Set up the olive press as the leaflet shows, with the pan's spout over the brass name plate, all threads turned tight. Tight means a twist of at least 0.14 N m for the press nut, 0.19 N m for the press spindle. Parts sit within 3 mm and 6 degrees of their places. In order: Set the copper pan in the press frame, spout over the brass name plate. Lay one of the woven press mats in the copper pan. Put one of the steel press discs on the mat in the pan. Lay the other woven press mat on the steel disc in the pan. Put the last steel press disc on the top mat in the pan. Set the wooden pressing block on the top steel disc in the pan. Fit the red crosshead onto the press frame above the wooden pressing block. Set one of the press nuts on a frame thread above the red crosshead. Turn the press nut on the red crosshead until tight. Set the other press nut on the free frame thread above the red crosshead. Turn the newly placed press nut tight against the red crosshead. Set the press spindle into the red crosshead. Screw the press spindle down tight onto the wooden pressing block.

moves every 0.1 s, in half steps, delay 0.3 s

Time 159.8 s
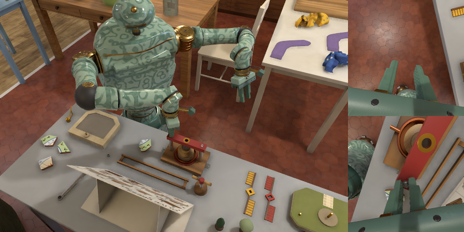C547 R493715424500600501514501401012e424646410 L579704465521594474421501438030e586668548

R501500498498610499500
R501500498498608499500
R501500498498608499500
R500500497498608499500e511468521
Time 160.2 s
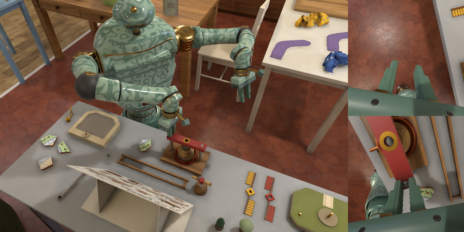C547 R493715425500600501438501421012e426637413 L579704465521594474421501438030e586668548

R500500497497602500500e507482513
R500500497499564502500
R500500497500524500500
hold
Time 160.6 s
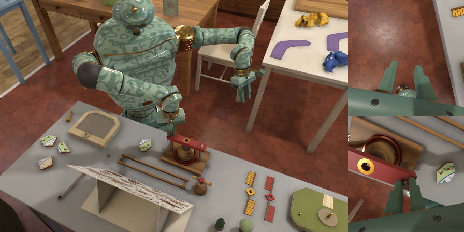C547 R494716425500600501401500489012e429629418 L580704465521594474421500438030e586668548

hold
R500500497498498499512
hold
hold
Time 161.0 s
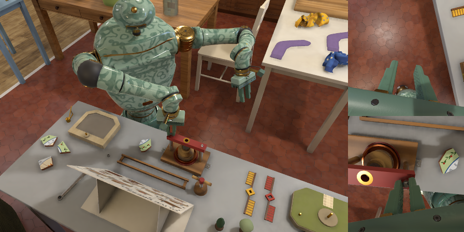C547 R494716425500600501400500510012e429628418 L579704465521594473421500438030e586668548

hold
R499498502499492502500
R499500502499454502500
R499500502502414501500
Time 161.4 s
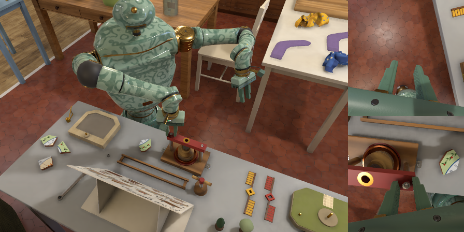C547 R494716424500600500400500509024e429628418 L579704465521594474421501438030e586668548

R500500500502396501500
R500500500500392500500
R500500503500390500500
R500498503500392500500
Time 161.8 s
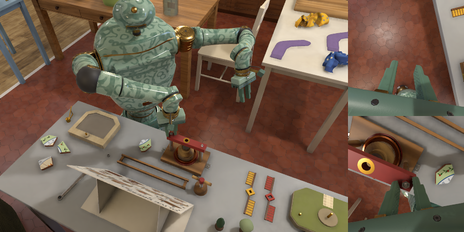C547 R494716424500600501409500458024e427634414 L579704465521594474421501438030e586668548

R499498502500392500500
R499500502500392500500
R499500502502392501500
R500500500499392502500
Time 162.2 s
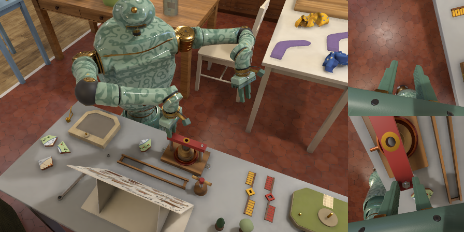C547 R494715425500600500468500405024e425644410 L580704465521594474421500438030e586668548

R500500500499392502500
R499500502500392500500
R499500502500392500500
R499500502500392500500
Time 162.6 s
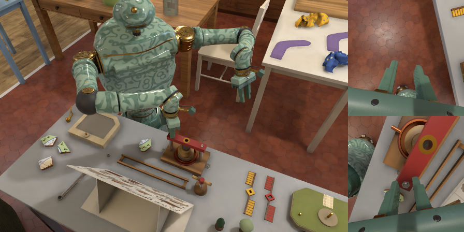C547 R494715424500600500537500407024e424650408 L580704465521594474421500438030e586668548

R500500503500392500500
R502500501500392500500
R500500500500392500500
R499500502502392501500
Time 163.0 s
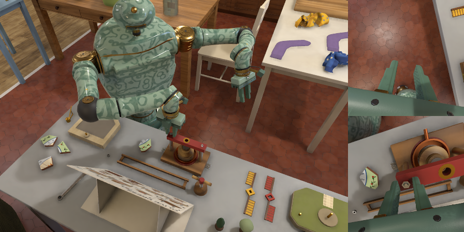C547 R494715424500600500593500462024e424659407 L579704465521594474421500438030e586668548

R499500502500392500500
R500498500500392500500
R500498500500392500500
R499500502500390500500e507544508
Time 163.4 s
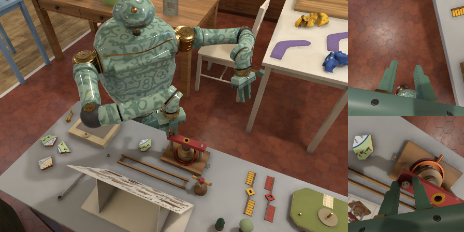C547 R494715424500600501592500540024e424667407 L579704465521594474421500438030e586668548

R499500502500392500500
R499500502500392500500
R500500500500392500500
R500500500500400500500e507522508
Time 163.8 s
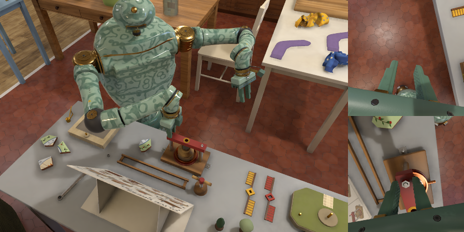C547 R494715424500600500524500597024e426677408 L580704465521594474421501438030e586668548

R500498500500436500500
hold
hold
hold
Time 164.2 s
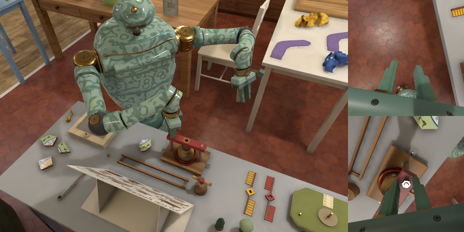C547 R494715424500600500461500592024e427682410 L580704465521594474421501438030e586668548

R499500502500500500484
hold
hold
hold
R500500500500524500500
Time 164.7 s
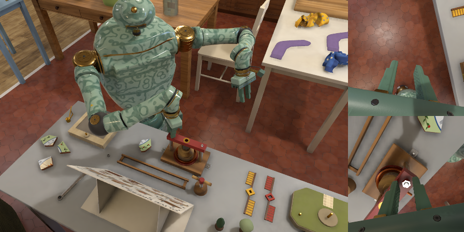C547 R494715424500600500457500590012e427682410 L579704465521594474421501438030e586668548

R500500500500568500496
R500500500500598500500
R499500502499608502500
R499500502499608502500
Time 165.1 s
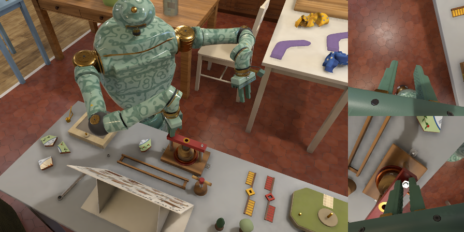C547 R494715424500600500463500593012e427681410 L579704465521594474421501438030e586668548

R499500502500608500500e495466494
R499500502498608499500
R499500502499608502500
R500500503499608502500
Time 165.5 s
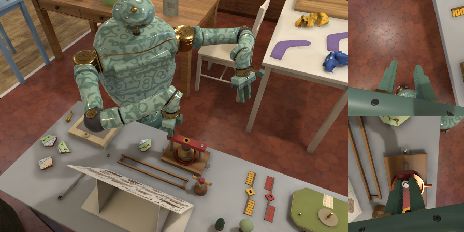C547 R494715424500600501547500588012e425671407 L579704465521594474421501438030e586668548

R500500503500606500500
R500500503500606500500
R500502503500608500500
R500502503500608500500
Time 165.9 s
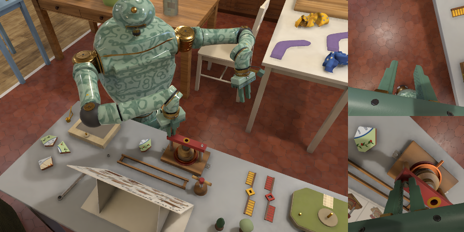C547 R494715424500600500593500537012e424665407 L579704465521594474421501438030e586668548

R500502503500608500500
R500500503500608500500
R500500503500606500500
R500500503500606500500
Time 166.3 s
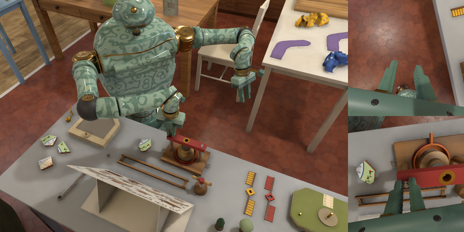C547 R494716424500600501587500450012e424654408 L579704465521594474421501438030e586668548

R500500503499608502500
R500500503499608502500
R500500503498608499500
R500500503498608499500
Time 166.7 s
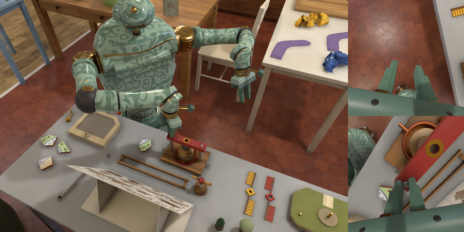C547 R493716424500600501525501403012e425645410 L579704465521594474421501438030e586668548

R500500503500608500500
R502500501500608500500
R502500501500608500500
R502500501498608499500
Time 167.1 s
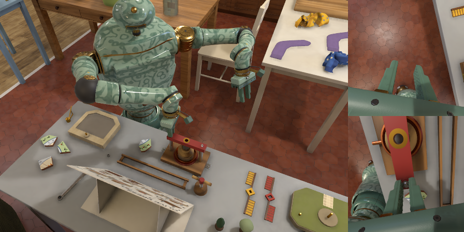C547 R493716425500600500447500415012e427637413 L579704465521594474421501438030e586668548

R500500500498608499500e509474517
R500500500500582500500
R499500502500540500500
hold
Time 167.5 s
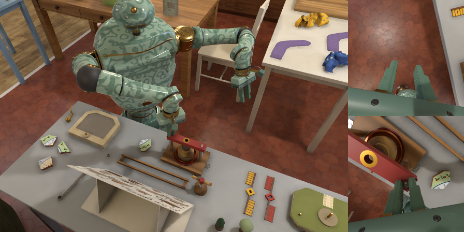C547 R494716425500600501402500479012e429629418 L579704465521594474421501438030e586668548

hold
hold
R499500502500500500512
hold
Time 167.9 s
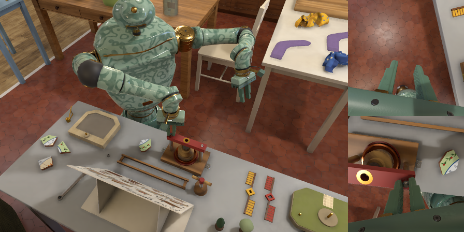C547 R494716425500600501400500507012e429628419 L580704465521594474421501438030e586668548

hold
R500498500
R500498500500476500500
R500498500500432500500
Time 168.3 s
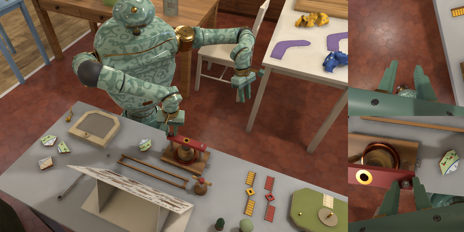C547 R493716425500600501400500507024e429628419 L580704465521594474421500438030e586668548

R498500499500402500500
R500500500500392500500
R499500502500392500500
R499500502499392502500
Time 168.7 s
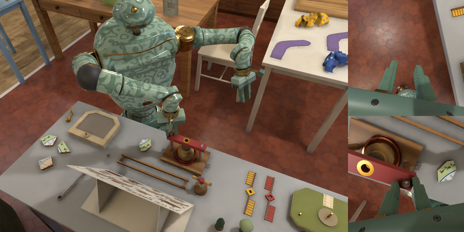C547 R494716425500600501406500465024e427633415 L579704465521594474421500438030e586668548

R500500500499392502500
R500500500502392501500
R499500502502392501500
R499500502500392500500
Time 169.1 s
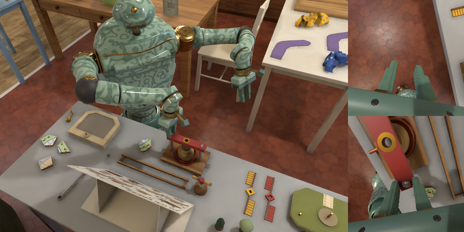C547 R494716425500600500451500413024e426640412 L579704465521594474421500438030e586668548

R499500502500392500500
R500500500500392500500
R500500500500392500500
R500500500500392500500
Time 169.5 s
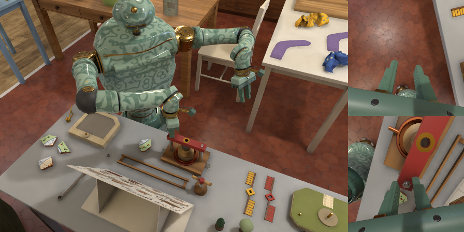C547 R494716425500600501538501408024e424651408 L579704465521594474421500438030e586668548

R499498502500392500500
R499498502500392500500
R500500500500392500500
R500500500500392500500
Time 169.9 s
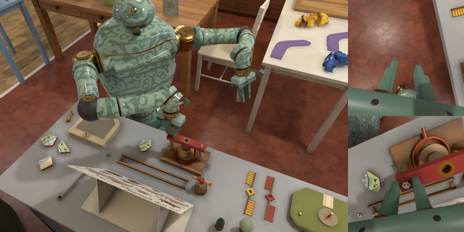C547 R494716424500600501593501464024e424660407 L580704465521594474421500438030e586668548

R499500502500392500500
R500500503502392501500e505546504
R499500502502392501500
R500500500501392498500
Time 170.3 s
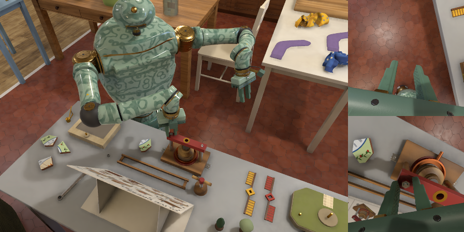C547 R494716424500600500595500533024e424666407 L580704465521594474421500438030e586668548

R500500500501390498500
R499500502500390500500
R499498502500392500500
R499500502500392500500
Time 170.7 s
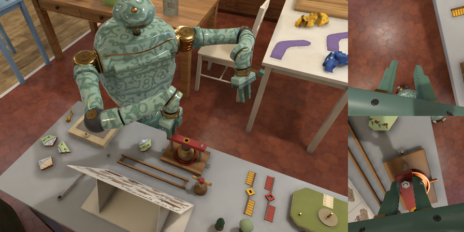C547 R494716424500600501532499595024e425677408 L579704465521594474421500438030e586668548

R500500500500416500500
R500500500500460500500e500504503
R500498500500490500500
R499498502
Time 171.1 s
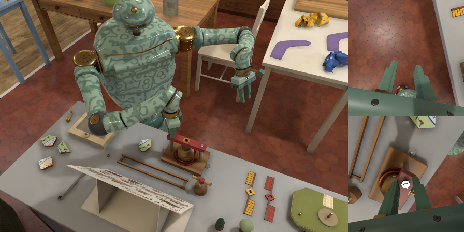C547 R494716424500600500460499592024e427683410 L579704465521594474421501438030e586668548

hold
hold
R500498500500500500484
hold
hold
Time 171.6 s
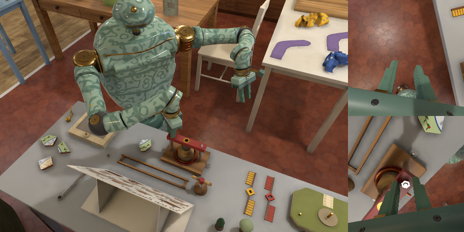C547 R494716424500600500456499590024e427682410 L580704465521594474421501438030e586668548

hold
R499500502500508500500
R499500502500546500496
R499500502500586500500
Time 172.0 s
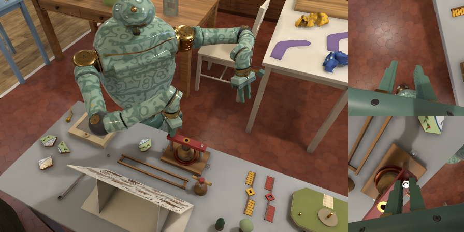C547 R494716424499600500456499590012e427682410 L579704465521594474421501438030e586668548

R499500502500604500500
R499500502499608502500e492464491
R499500502499610502500
R499500502499610502500
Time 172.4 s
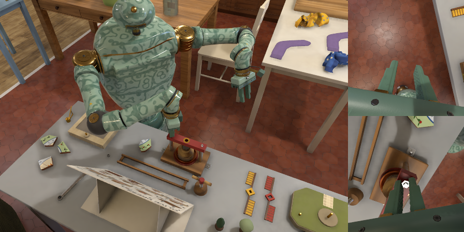C547 R494716424500600501486499599012e426679409 L579704465521594474421501438030e586668548

R499500502500608500500
R498500503500608500500
R498500503499608502500
R498500503499608502500
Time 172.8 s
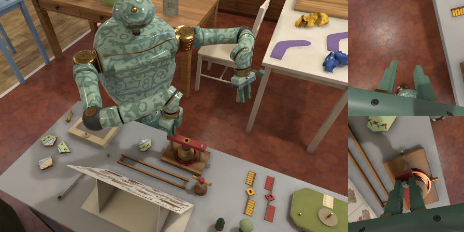C547 R494716424500600501562500578012e425670407 L579704465521594474421501438030e586668548

R499500504500608500500
R499500504500608500500e499468502
R499500504500608500500
R499500504500608500500
